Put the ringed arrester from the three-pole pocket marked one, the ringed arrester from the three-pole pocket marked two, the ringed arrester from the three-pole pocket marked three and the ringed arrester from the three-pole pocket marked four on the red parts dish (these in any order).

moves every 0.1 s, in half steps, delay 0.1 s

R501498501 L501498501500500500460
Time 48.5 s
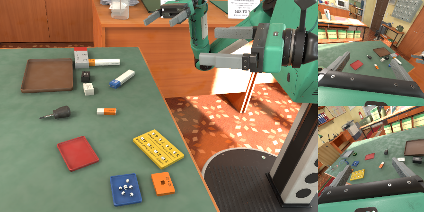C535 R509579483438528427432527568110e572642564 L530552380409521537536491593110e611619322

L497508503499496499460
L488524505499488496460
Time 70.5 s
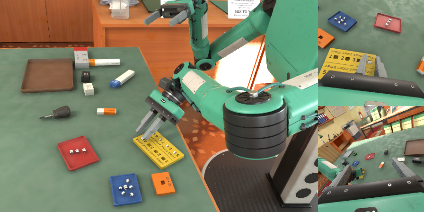C535 R509580483438528427432527568110e572642564 L501638410443567453437500578022e551573348

hold
hold
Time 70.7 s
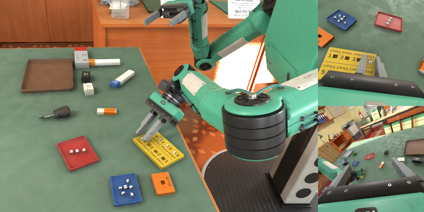C535 R509580483438528427432527568110e572642564 L501639409443567453437500578022e551574349

L501498501500500500486
hold
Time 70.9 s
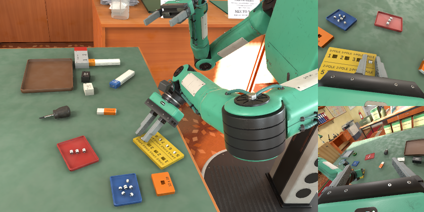C535 R509579483438528427432527568110e572642564 L501639409443567453437500578022e551574349

hold
hold
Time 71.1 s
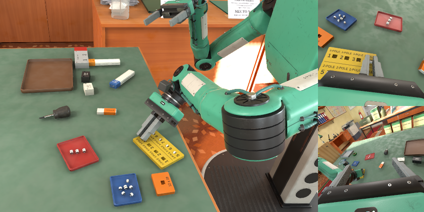C535 R509579483438528427432527568110e572642564 L501639410443567453437500578009e551574349

hold
L503492500500500500497
L503484500500500500504
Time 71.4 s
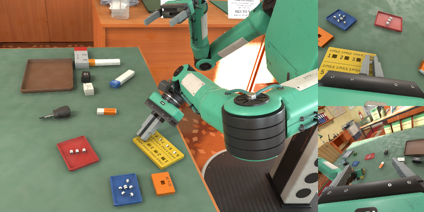C535 R509579483438528427432527568110e572642564 L501639410443567453437500578009e551574349

L500474500
L500468500
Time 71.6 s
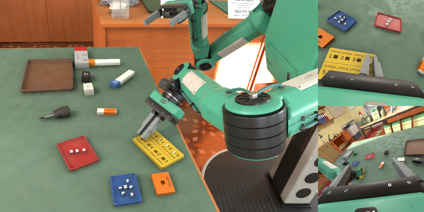C535 R509579483438528427432527568110e572642564 L501637410443567453437500578009e551573348

L501478499
hold
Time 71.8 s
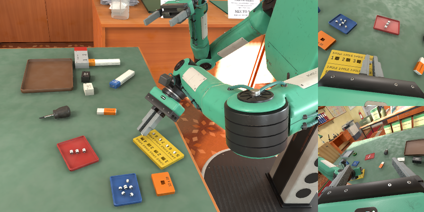C535 R509579483438528427432527568110e572642564 L501634410443567453437500578009e551572348

hold
hold
L482492495500504503500
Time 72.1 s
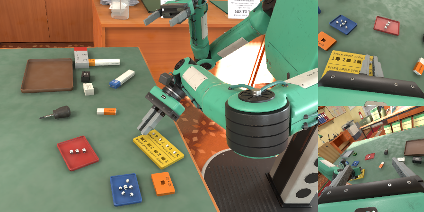C535 R509580483438528427432527568110e572642564 L501634409443567453437501578009e551572348

L459488491500508503500
L434486485500514503500e504480493
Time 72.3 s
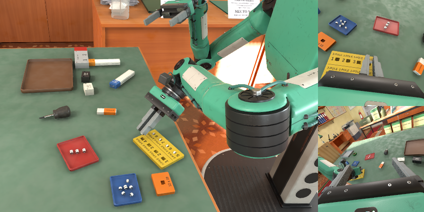C535 R509580483438528427432527568110e572642564 L500633409442567454438500578009e552571347

L419486483498522504500e509476486
L410488480497528506500e512482483
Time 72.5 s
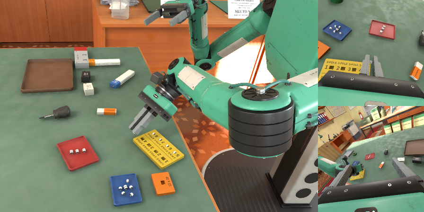C535 R509580483438528427432527568110e571642564 L493632408439566456441500581009e552569347

L406492478498530507500
L406498478498528507500
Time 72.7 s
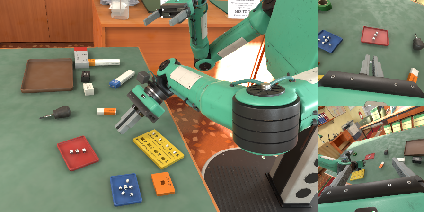C535 R509579483438528427432527568110e572642564 L483631406434565462450500586009e553567345

L407504480498526507500
L417514481498522504500e497506503
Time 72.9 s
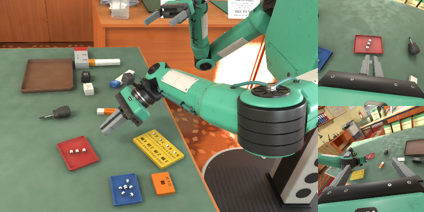C535 R509579483438528427432527568110e572642564 L472631403429563468459500591009e554567343

Re499502499 L434524485500514503500e491510511
L458528490500506503500
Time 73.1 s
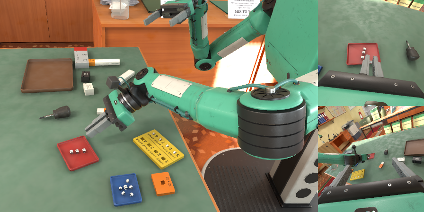C535 R509580483438528427432527568110e571642564 L463632401426562473467500594009e554567344

L480528496
L494524500
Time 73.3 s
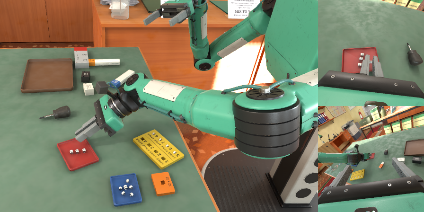C535 R509579483438528427432527568110e571642564 L457635400425561475469500595009e553569345

L500514500
L501504501
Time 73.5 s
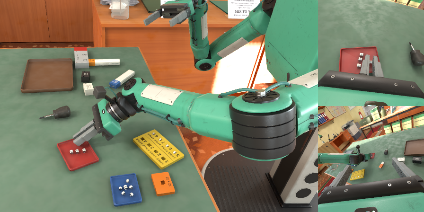C535 R509580483438528427432527568110e572642564 L456638399424561475469500595009e553571346

hold
hold
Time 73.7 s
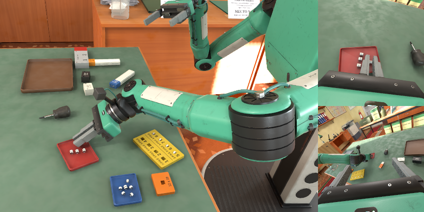C535 R509579483438528427432527568110e572642564 L456639399424560475469500595009e553571346

L503502500500500500510
L503502500500500500507
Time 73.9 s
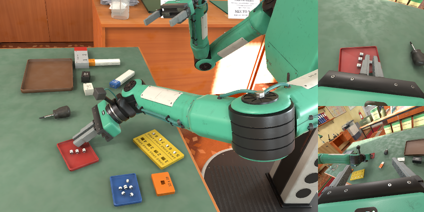C535 R509579483438528427432527568110e572642564 L456639399424560475469500595010e553571346

hold
hold
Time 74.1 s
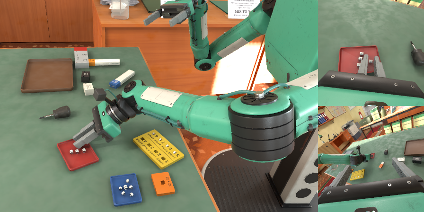C535 R509580483438528427432527568110e572642564 L456639399424560475469500595016e553572346

L501494501
L504478502
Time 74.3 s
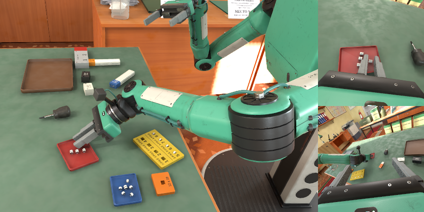C535 R509579483438528427432527568110e572642564 L456639399424560475469500595016e553572346

L508460503500500500540
L521438505500500500540e508464488
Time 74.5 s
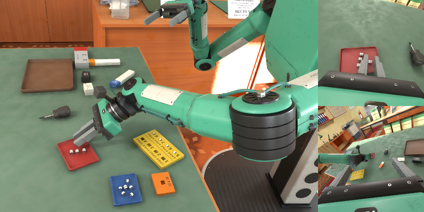C535 R509580483438528427432527568110e572642564 L457636400424561475469500595016e553571345

Re500500497 L536424510500500500540e510456485
L552420517500500500540e513458485
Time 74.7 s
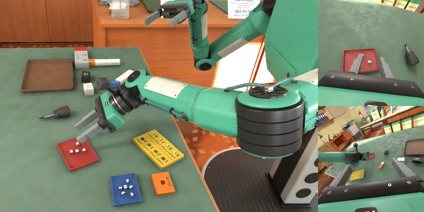C535 R509579483438528426432527568110e572642564 L459629400424560475469500595055e554567344

Re501500501 L560428521500500500540
L555444518500500500527
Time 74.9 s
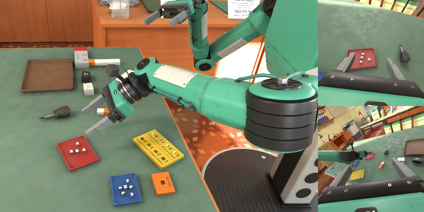C535 R509580483438528426432527568110e571642563 L465621402424560476469500595094e556562342

L543458514
L527480508
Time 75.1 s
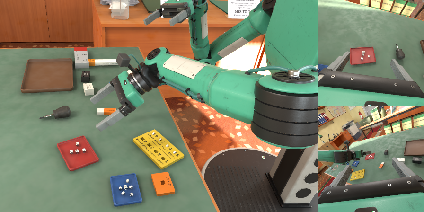C535 R509579483438528426432527568110e572642564 L471616404424560476469500595110e558558340

hold
hold
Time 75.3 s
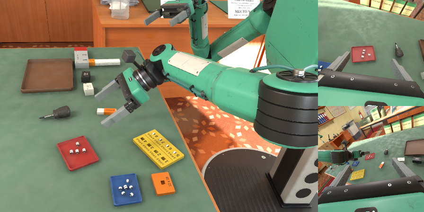C535 R509580483438528427432527568110e572642564 L473614405424560476469500595110e558557339

hold
hold
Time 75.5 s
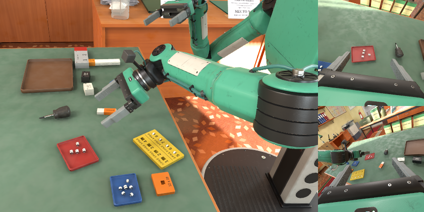C535 R509580483438528427432527568110e572642564 L473614405424560476469500595110e558557339

hold
hold
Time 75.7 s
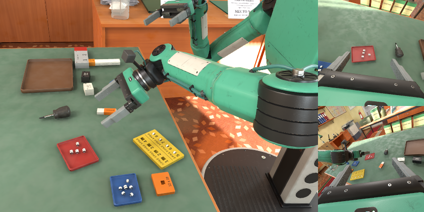C535 R509579483438528427432527568110e572642564 L473614405424560476469500595110e558557339

hold
hold
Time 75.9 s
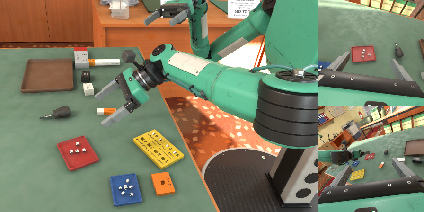C535 R509579483438528427432527568110e572642564 L473614405424560475469500595110e558557339

hold
hold
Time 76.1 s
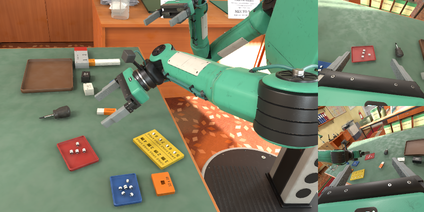C535 R509579483438528427432527568110e572642564 L473614405424560475469500595110e558557339

done
